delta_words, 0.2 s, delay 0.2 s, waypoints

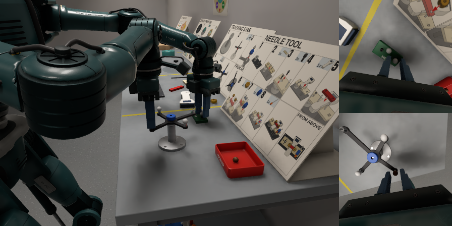R -56 261 553, 0 100 0, 8 0 -100, 26. L 96 327 746, 0 100 -1, 56 -1 -83, 26. Base. Camera 361, -1 40 92, 100 4 0

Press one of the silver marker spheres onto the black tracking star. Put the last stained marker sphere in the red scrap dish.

R down 4 tipaway 0 L down 1 B500499500
